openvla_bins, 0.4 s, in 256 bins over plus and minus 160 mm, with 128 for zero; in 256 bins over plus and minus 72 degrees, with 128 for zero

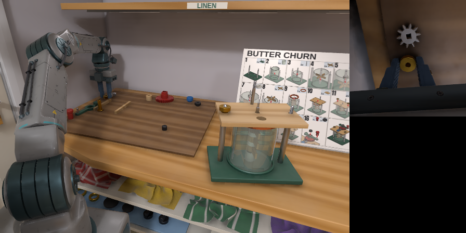R -320 -100 1091, 1 91 42, 95 12 -28, 28. Base. Camera 390, 0 -91 -42

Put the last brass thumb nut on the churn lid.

128 122 126 128 128 128 1 128 128 128
